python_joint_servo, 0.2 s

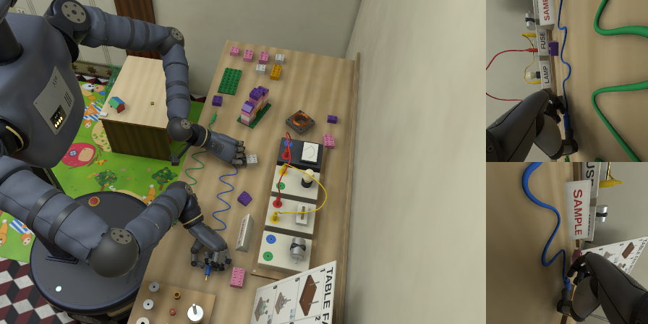R joints 80 24 -122 98 31 -98 76, 528 -242 2, -1 -75 -67, 100 -2 0, 13, tips 17 27 106, 17 66 108, 7 44 74, -10 40 67, -21 39 60. L joints 50 37 -88 109 -6 -80 35, 540 164 2, 42 62 -67, -83 56 0, 17, tips 17 -25 106, 17 -69 107, 6 -43 74, -10 -41 66, -21 -39 60. Torso joints 684. Base. Camera 644 -663 1104, -6 58 -81, 99 15 4
right.servo_j([1.398, 0.412, -2.138, 1.712, 0.538, -1.716, 1.335])
right.gripper.move(0.013)
right.move_thumb(0.017, 0.027, 0.106)
right.move_index(0.017, 0.066, 0.108)
right.move_middle(0.007, 0.044, 0.074)
right.move_ring(-0.010, 0.040, 0.067)
right.move_little(-0.021, 0.039, 0.060)
left.servo_j([0.870, 0.654, -1.535, 1.897, -0.112, -1.391, 0.610])
left.gripper.move(0.017)
left.move_thumb(0.017, -0.025, 0.106)
left.move_index(0.017, -0.069, 0.107)
left.move_middle(0.006, -0.043, 0.074)
left.move_ring(-0.010, -0.041, 0.066)
left.move_little(-0.021, -0.039, 0.060)
torso.move(0.684)
base.move(0.000, 0.000, 0.000)

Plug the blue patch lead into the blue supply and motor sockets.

right.servo_j([1.395, 0.411, -2.139, 1.708, 0.537, -1.711, 1.334])
right.gripper.move(0.012)
right.move_thumb(0.018, 0.029, 0.106)
right.move_index(0.018, 0.064, 0.108)
right.move_middle(0.007, 0.044, 0.075)
left.servo_j([0.870, 0.653, -1.536, 1.892, -0.111, -1.387, 0.610])
left.gripper.move(0.016)
left.move_thumb(0.017, -0.026, 0.106)
left.move_index(0.017, -0.067, 0.107)
left.move_middle(0.006, -0.044, 0.075)
left.move_ring(-0.010, -0.041, 0.065)
